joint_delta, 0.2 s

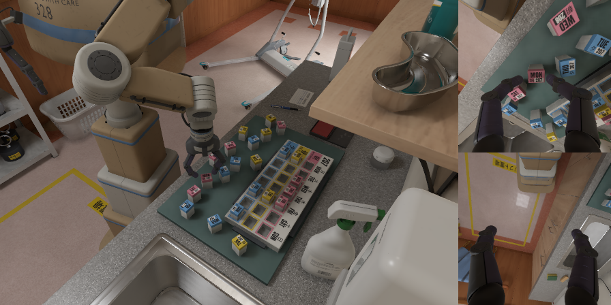R joints 116 -6 -89 100 -84 25 108, 284 -13 1274, 0 0 -100, 0 100 0, 126, tips 0 -74 146, 0 74 147. L joints 76 -6 130 129 65 -37 94, 152 392 987, 0 0 -100, -55 83 0, 39, tips 0 28 146, 0 -28 147. Torso joints 742. Base. Camera 671 660 1640, -67 -25 -70, -35 94 1

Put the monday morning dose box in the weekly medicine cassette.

R500499500499500500500500 L474498506460481493536490t500495500i500505500 B500500500
